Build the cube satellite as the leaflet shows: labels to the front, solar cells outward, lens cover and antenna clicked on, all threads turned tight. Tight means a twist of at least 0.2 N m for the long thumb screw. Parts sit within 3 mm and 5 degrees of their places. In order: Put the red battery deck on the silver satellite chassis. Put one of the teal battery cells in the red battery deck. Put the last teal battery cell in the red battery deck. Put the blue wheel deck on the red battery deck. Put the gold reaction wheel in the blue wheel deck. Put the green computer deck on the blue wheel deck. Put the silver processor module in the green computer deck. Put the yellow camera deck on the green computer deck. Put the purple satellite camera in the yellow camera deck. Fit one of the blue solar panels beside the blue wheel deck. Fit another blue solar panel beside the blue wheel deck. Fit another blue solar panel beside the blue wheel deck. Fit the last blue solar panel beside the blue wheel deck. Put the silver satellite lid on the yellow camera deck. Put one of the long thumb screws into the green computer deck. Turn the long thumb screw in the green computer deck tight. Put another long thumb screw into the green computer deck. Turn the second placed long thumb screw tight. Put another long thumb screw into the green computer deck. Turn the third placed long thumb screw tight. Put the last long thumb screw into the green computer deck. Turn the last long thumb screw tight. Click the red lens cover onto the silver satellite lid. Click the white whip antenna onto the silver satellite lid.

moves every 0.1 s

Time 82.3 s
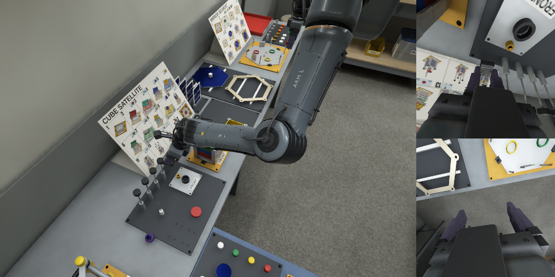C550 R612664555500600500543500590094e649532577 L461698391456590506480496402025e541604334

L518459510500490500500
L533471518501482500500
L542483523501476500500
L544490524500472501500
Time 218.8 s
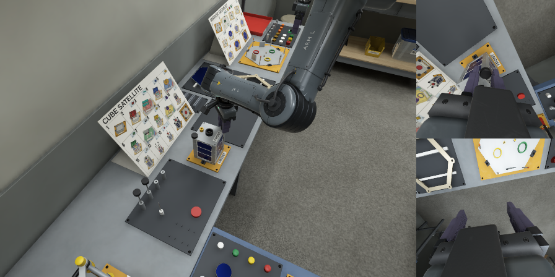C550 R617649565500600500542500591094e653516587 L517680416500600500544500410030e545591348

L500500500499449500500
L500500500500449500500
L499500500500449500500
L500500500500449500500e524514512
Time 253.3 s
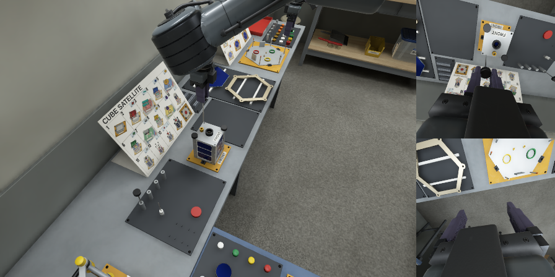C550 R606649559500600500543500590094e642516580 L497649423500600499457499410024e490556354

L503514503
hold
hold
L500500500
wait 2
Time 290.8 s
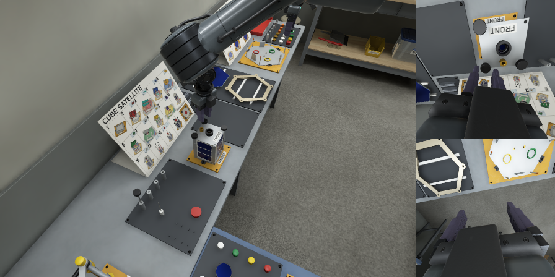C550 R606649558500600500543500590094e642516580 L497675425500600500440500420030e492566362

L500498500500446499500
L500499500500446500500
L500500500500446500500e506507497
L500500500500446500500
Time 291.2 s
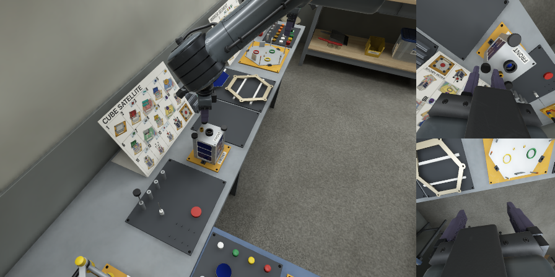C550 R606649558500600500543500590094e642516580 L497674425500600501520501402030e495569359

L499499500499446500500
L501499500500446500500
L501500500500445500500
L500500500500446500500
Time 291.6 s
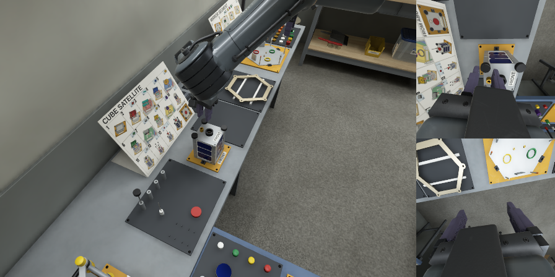C550 R606649558500600500543500590094e642516580 L497674425500600500586500449030e499574357

L500500501500446500500
L500500500500446500500e506507498
L500500500500446500500
L499500500500445500500
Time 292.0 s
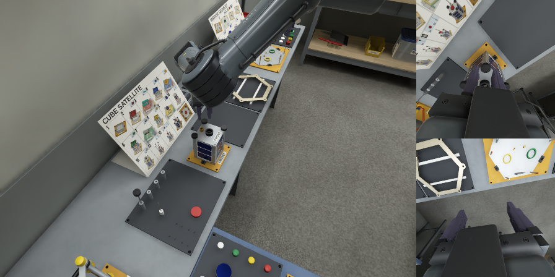C550 R606649558500600500543500590094e642516580 L497674426500600500595500530030e502577356

L498500498500448499500
L491500486500460499500
L482501473500470500503
L475502464500473500500
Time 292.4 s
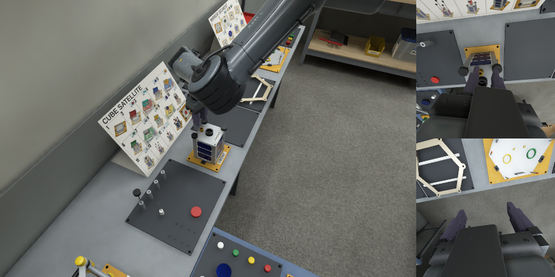C550 R606649558500600500543500590094e642516580 L492674417500600500562500578030e506578351

L472502460500471500500
L471502458500470500500
L472502458500470500500e504485481
L471503459500470500500e503486484
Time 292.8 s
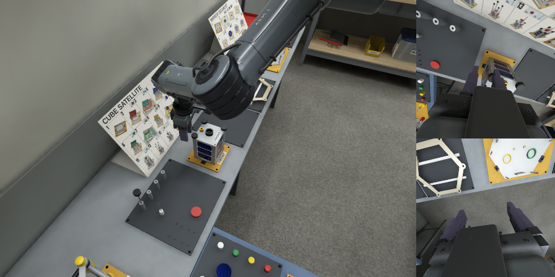C550 R606649558500600500543500590094e642516580 L479675399500600500520500598033e508572341

L470503459500470501500
L472503458500471500500
L472504458500471500503
L471504459500470500500
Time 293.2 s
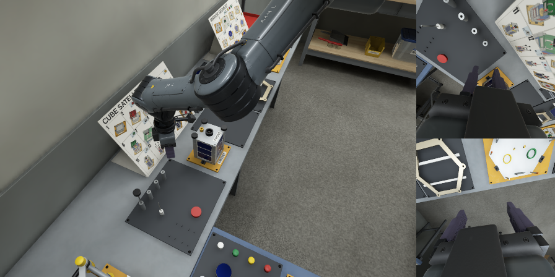C550 R606649558500600500543500590094e642516580 L466677380500600500474500597033e510568336

L472504459500470500500
L471503458499470500500
L471503458499470500500
L471504459500470501500
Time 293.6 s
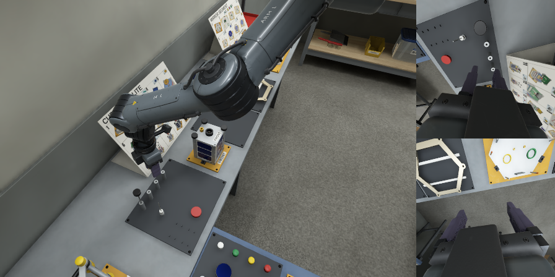C550 R606649558500600500543500590094e642516580 L452678362501600500433500574036e509568337

L474504462500472501500
L484502477500483500500
hold
L500500500
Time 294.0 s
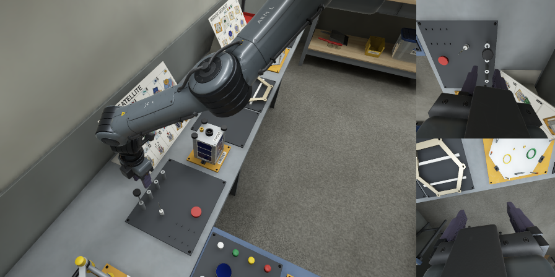C550 R606649558500600500543500590094e642516580 L447679354500600501419500559036e507570341

hold
hold
hold
L490502486499490500503
L481503473499481500500
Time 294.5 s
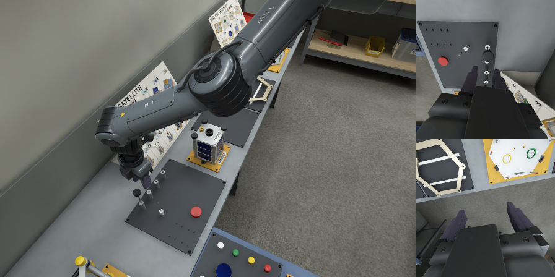C550 R606649558500600500543500590094e642516580 L445680351500600500416500554036e506570342

L486501482500486500500
hold
L501501500500500500503
hold
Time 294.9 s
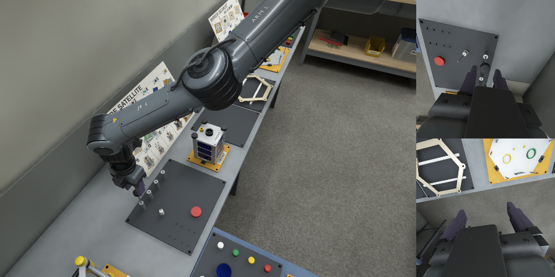C550 R606649558500600500543500590094e642516580 L442680346500600500410500543039e503571347

hold
hold
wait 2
Le505506501
Le508511502
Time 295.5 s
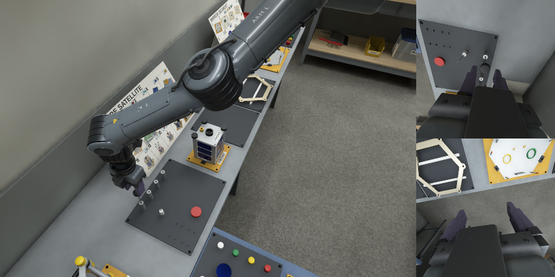C550 R606649558500600500543500590094e642516580 L441680346500600500410500543039e504572347

L501500500e508512503
Le508511503
Le508511503
Le508512504
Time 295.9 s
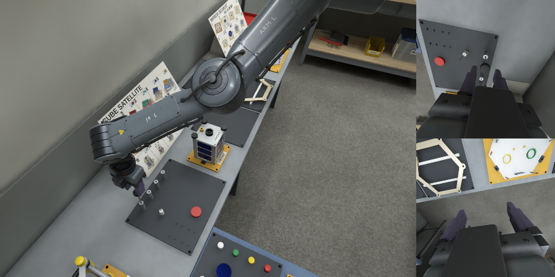C550 R606649558500600500543500590094e642516580 L442680346500600500410500543039e507577348

Le509512504
Le509512505
Le510513506
Le510514507
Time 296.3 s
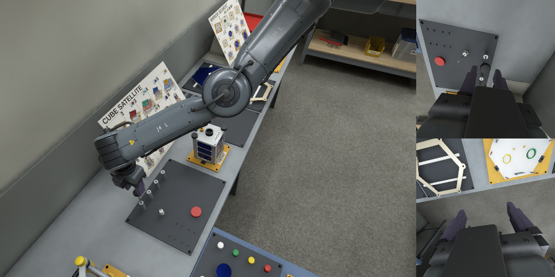C550 R606649558500600500543500590094e642516580 L442680346501600500410500543039e511583350

Le511514508
L499500500e511514509
Le511514510
Le511515512
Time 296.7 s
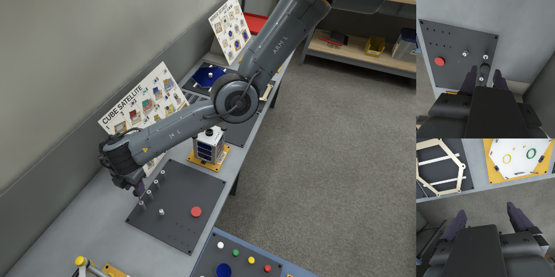C550 R606649558500600500543500590094e642516580 L441680346500600500410500543039e516589354

Le511514513
Le511514514
Le510513515
Le510512516
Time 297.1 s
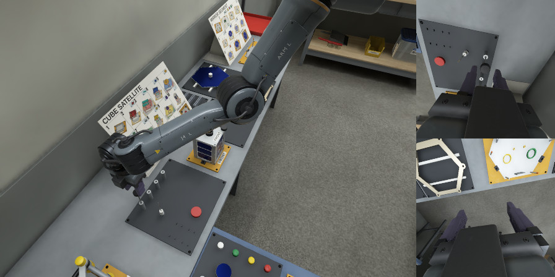C550 R606649558500600500543500590094e642516580 L442680346501600500410500543039e520595361

Le509511516
Le508509515
Le506507512
hold
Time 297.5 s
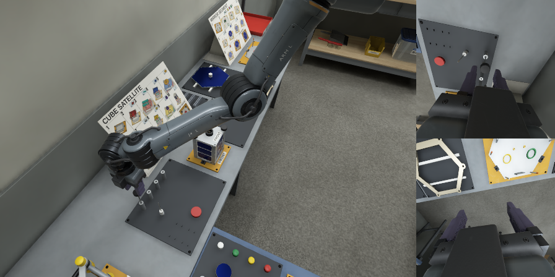C550 R606649558500600500543500590094e642516580 L442680346500600501410500543039e523599367

L500500500
hold
hold
L500505499
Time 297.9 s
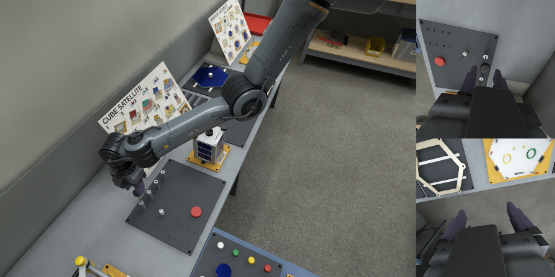C550 R606649558500600500543500590094e642516580 L442680346500600500410500543039e523599367

L500510499500500501500
L500512499
L501511500
L500506500
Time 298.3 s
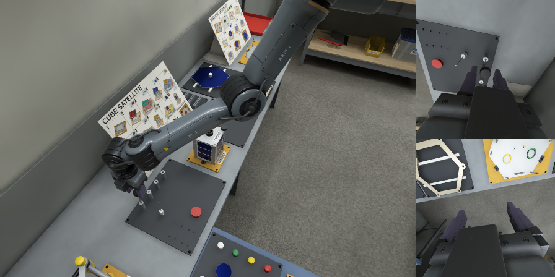C550 R606649558500600500543500590094e642516580 L442685346500600500410500543039e522598366

L500502500
hold
L500500500500500500461
hold
hold
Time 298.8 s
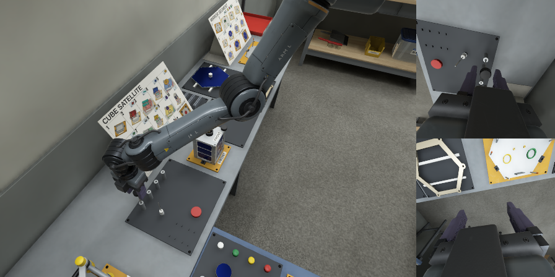C550 R606649558500600500543500590094e642516580 L442685346500600500410500543034e522598366

hold
hold
hold
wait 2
L499482500
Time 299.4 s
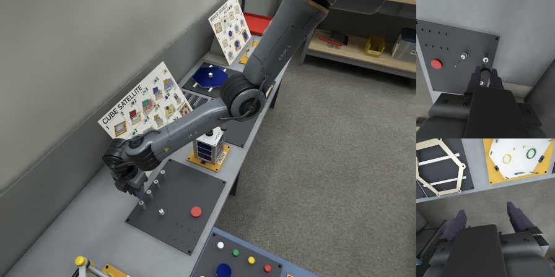C550 R606649558500600500543500590094e642516580 L442684346500600500410500543024e522598366

L499464501
L500454501500501500500
L502451501499505500500
L507458504494519503500
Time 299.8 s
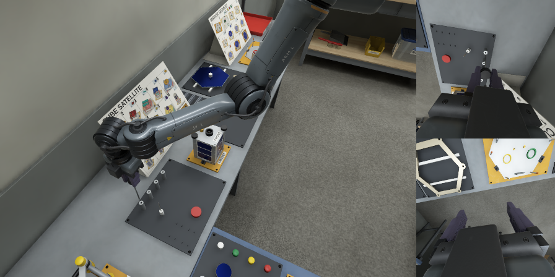C550 R606649558500600500543500590094e642516580 L442664346498600498413499550024e526602371

L513471509490535505500
L517484512488542505500
L515490512487544506500
L514493513487545506500e535503476
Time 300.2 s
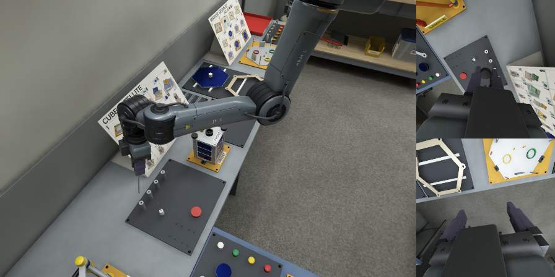C550 R606649558500600500543500590094e642516580 L449657352482597485460507591024e540607371

L515494514488545505500e534497465
L515494514488545503500e531491459
L516495515487545501500
L516495516486545500500
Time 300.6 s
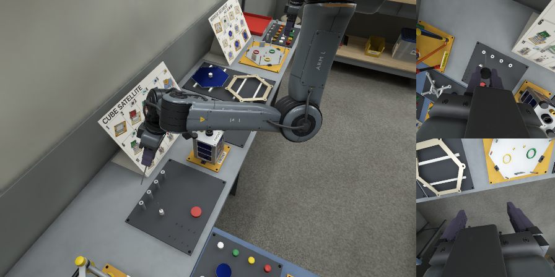C550 R606649558500600500543500590094e642516580 L456654358467593483525526593024e554603353

L517495516486545498500
L517495516486544496500
L518495516484544495500
L518495515483544494500
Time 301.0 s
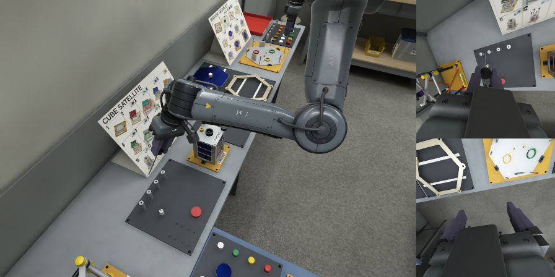C550 R606649558500600500543500590094e642516580 L463652365461591485577541548024e557591334

L518495515483543493500
L518495515483542493500
L518495515482542493500
L518495515482542493500
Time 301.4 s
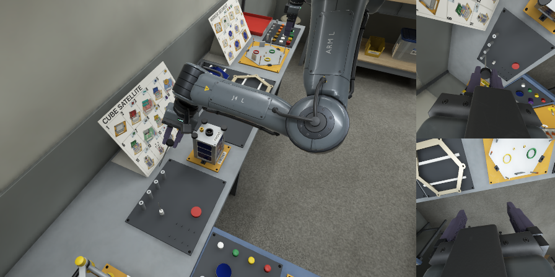C550 R606649558500600500543500590094e642516580 L472649372461591486591536479024e550579323

L518495515483542493500
L518495515483542493500
L518495515482542493500e481488497
L518495515482542493500e483493500
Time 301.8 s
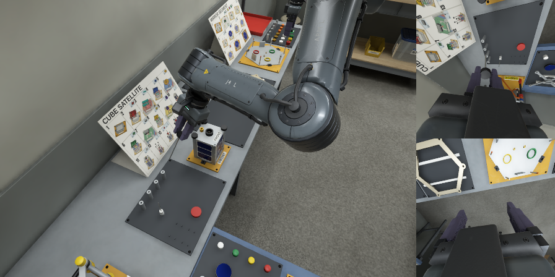C550 R606649558500600500543500590094e642516580 L480647378461591486559513420024e541570320

L518495515483542493500e483494502
L517494515485542492500e484495503
L518495516486543491500e480491503
L519496517488543490500e473483501
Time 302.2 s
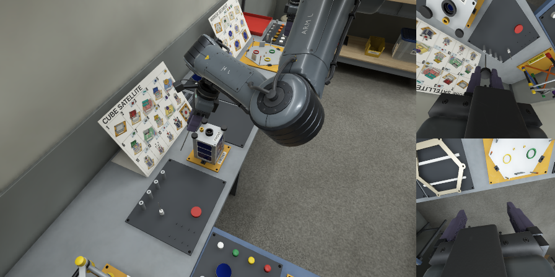C550 R606649558500600500543500590094e642516580 L488645385464593490497488401024e533567321

L519495516490543489500e472480503
L519495516491543487500e470480504
L521496516492543486500e470481507
L520496515493543485500e473486510
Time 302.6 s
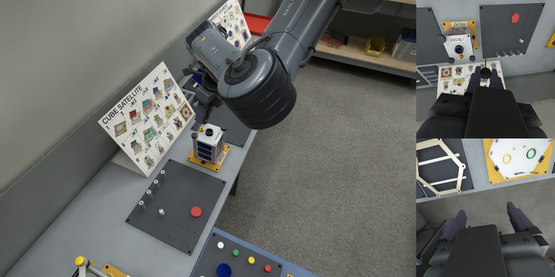C550 R606649558500600500543500590094e642516580 L497643392478597496433482428024e520558323

L521497515494543484500e474491514
L521502516496543485500e477493512
L519510515499541487500e483496511
L514520511501530491500e492502508
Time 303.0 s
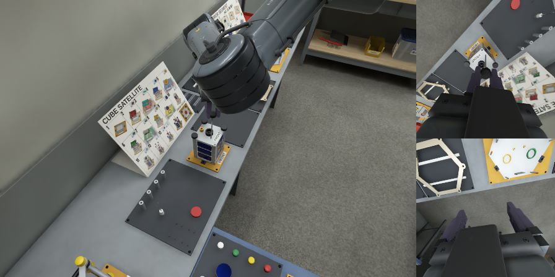C550 R606649558500600500543500590094e642516580 L506645398497600499402496482024e510555329

L507525506501516495500
L503517503501506498500
L501506501
hold
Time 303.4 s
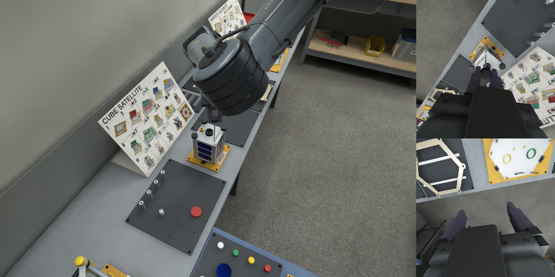C550 R606649558500600500543500590094e642516580 L507651399499600500400499492024e510558330

L500499500500500500500
hold
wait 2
L500501497
L501501494
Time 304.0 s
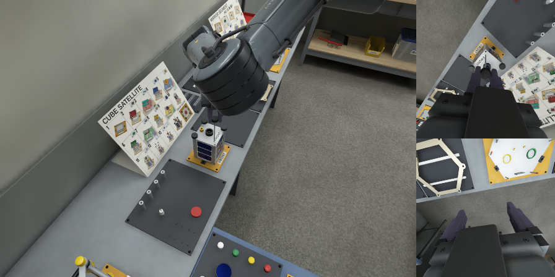C550 R606649558500600500543500590094e642516580 L507651399499600500400499492024e510557329

L501503493
L501505495
L501507498
L500508499
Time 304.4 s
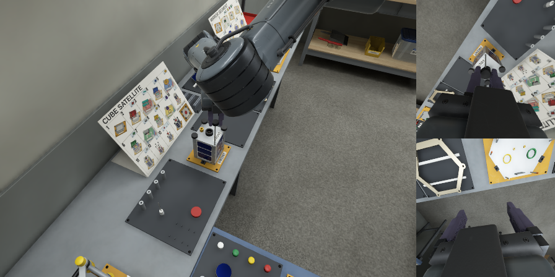C550 R606649558500600500543500590094e642516580 L508654397500600500400500492024e511557328

hold
L500501500
hold
hold
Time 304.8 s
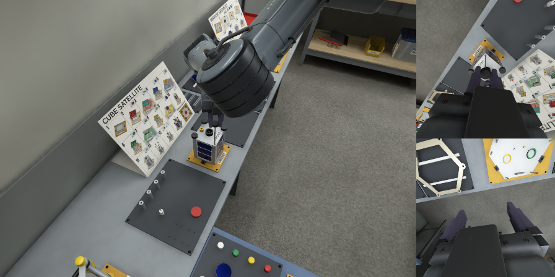C550 R606649558500600500543500590094e642516580 L508655397500600500400500492024e511557328

L500516500
L500532499
L501538499
L501537499
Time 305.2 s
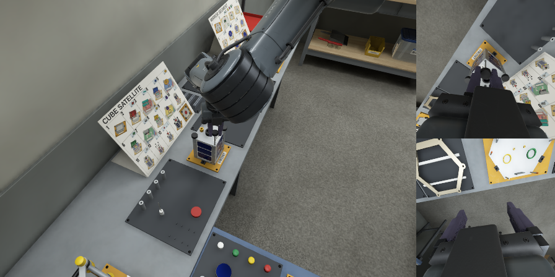C550 R606649558500600500543500590094e642516580 L508668396500600500400500492024e513562330

L501534499
L501529499
L500520499
L500511499
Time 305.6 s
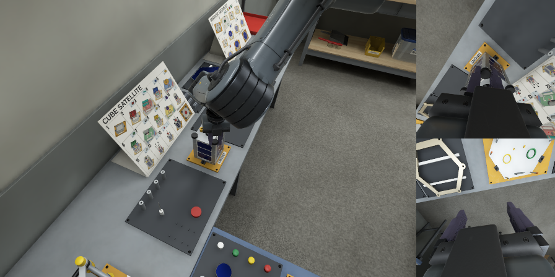C550 R606649558500600500543500590094e642516580 L508680396499600500400499492024e514568332

L500505500
hold
hold
L500502500500520499500
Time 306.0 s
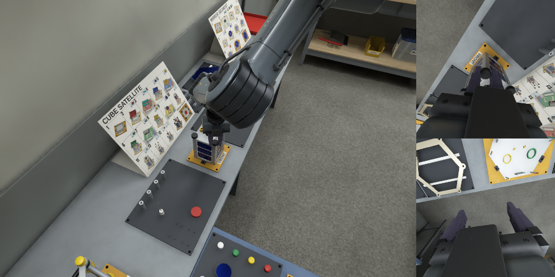C550 R606649558500600500543500590094e642516580 L508680396500600500400500496024e515568333

L500502500500541499500
L500502500500547500500
L500502500500544500510
L500502500500528500506
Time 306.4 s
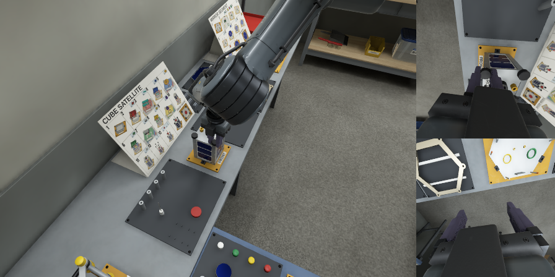C550 R606649558500600500543500590094e642516580 L508680396500600500418500557024e512567333

L500502500500510500500
hold
hold
hold
hold
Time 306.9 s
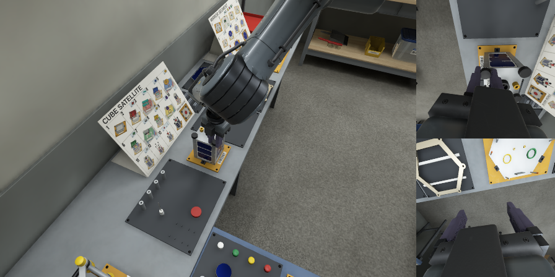C550 R606649558500600500543500590094e642516580 L508680396500600500420500560027e512567333

hold
L500500500500496500500
L500499500500478500500
L500500500500458500500
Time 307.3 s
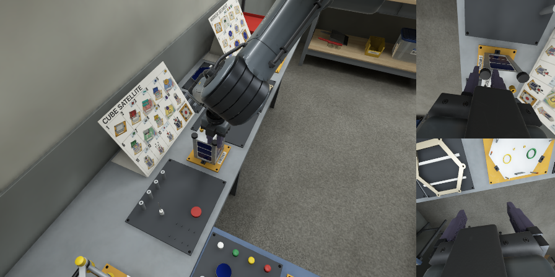C550 R606649558500600500543500590094e642516580 L508680396500600500408500540030e513567333

L500500500500450500500
L500500500500448500500
L499500500500448500500
L499500500500448500500
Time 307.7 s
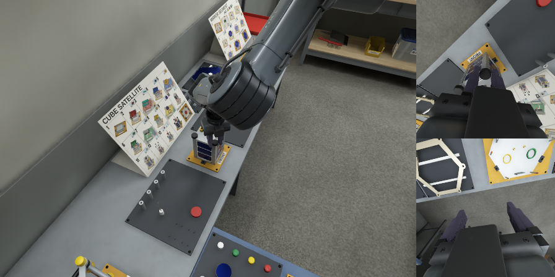C550 R606649558500600500543500590094e642516580 L508680396500600500408500462030e515569332

L500500500500448500500
L501500500500448500500
L500500500500448500500
L499500501500448500500
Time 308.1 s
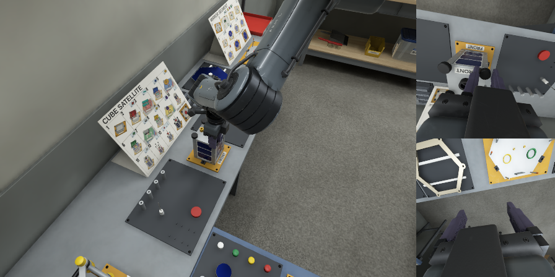C550 R606649558500600500543500590094e642516580 L508680396500600500463500407030e519571331

L500500501500448500500
L501500500500448500500
L500500499499448500500
L499500500499448500500
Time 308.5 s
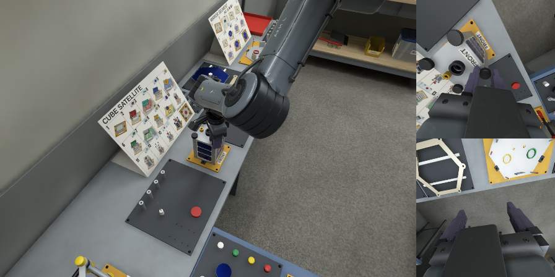C550 R606649558500600500543500590094e642516580 L508680396500600500542500409030e522573331

L500500501500448500500
L501500500500448500500
L500500499500448500500
L500500500500448500500
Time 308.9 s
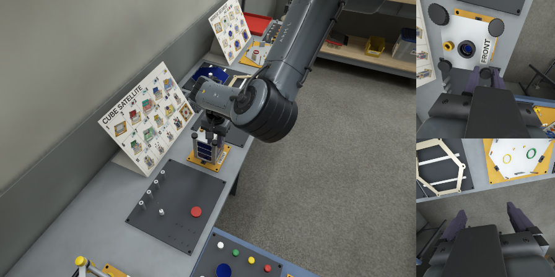C550 R606649558500600500543500590094e642516580 L508680396500600500594500467030e526576330

L500500501500448500500
L500500501500448500500
L500500500500448500500
L500501500500448500500
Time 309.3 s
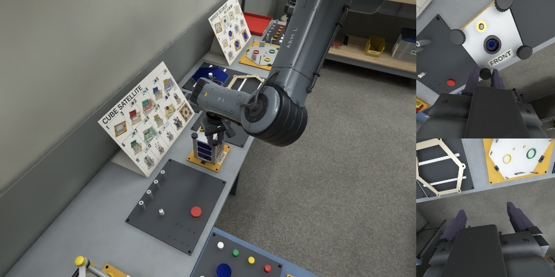C550 R606649558500600500543500590094e642516580 L508680396500600500589500545030e532580330

L500501500500448500500
L500500500500448500500
L500500500500448500500
L500500499499452500500
